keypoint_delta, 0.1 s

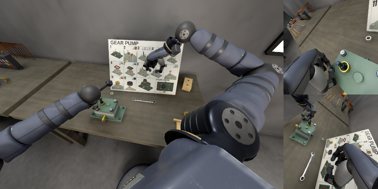R 62 319 448, 0 100 0, -95 0 31, 9, tips 18 30 106, 18 64 108, 6 43 74, -10 40 66, -21 39 60. L -269 472 324, 0 100 0, 81 0 -59, 2, tips 17 -34 107, 18 -58 108, 7 -44 74, -10 -40 66, -21 -39 60. Base. Head -42 48. Camera 1417, 0 74 67, 100 0 0

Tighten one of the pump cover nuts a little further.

R500500500t500499500i501500500m500500500r500500500l500500500 L499500500497500503504500498t501500499i501504500m500500500l499500499 B500500500
